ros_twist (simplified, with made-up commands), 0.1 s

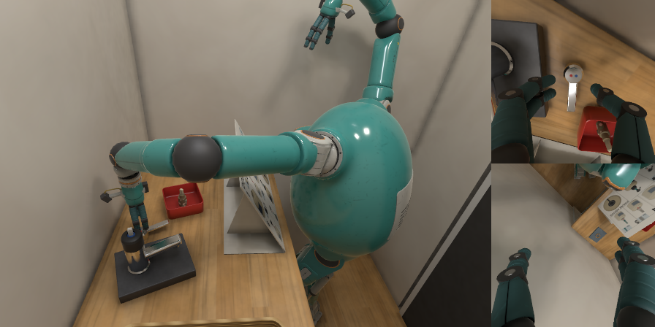R 249 -187 536, 20 0 -98, 0 100 0, 126, tips 0 -75 146, 12 74 147, -12 74 147. L 394 544 76, 1 0 -100, 91 -40 1, 52, tips 0 35 146, 12 -34 146, -12 -34 146. Base. Camera -230 832 703, 51 -66 -55, -77 -64 5

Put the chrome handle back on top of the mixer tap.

right_twist: {linear: {x: 0.000, y: 0.000, z: 0.000}, angular: {x: 0.00, y: 0.00, z: 0.00}}
right_gripper: {position: 0.126}
right_thumb: {thumb_x: 0.000, thumb_y: 0.000, thumb_z: 0.000}
right_index: {index_x: 0.000, index_y: 0.000, index_z: 0.000}
right_middle: {middle_x: 0.000, middle_y: 0.000, middle_z: 0.000}
left_twist: {linear: {x: 0.014, y: 0.008, z: -0.118}, angular: {x: 0.00, y: 0.00, z: 0.00}}
left_gripper: {position: 0.053}
left_thumb: {thumb_x: 0.000, thumb_y: 0.000, thumb_z: 0.000}
left_index: {index_x: 0.000, index_y: 0.000, index_z: 0.000}
left_middle: {middle_x: 0.000, middle_y: 0.000, middle_z: 0.000}
cmd_vel: {linear: {x: 0.000, y: 0.000}, angular: {z: 0.00}}
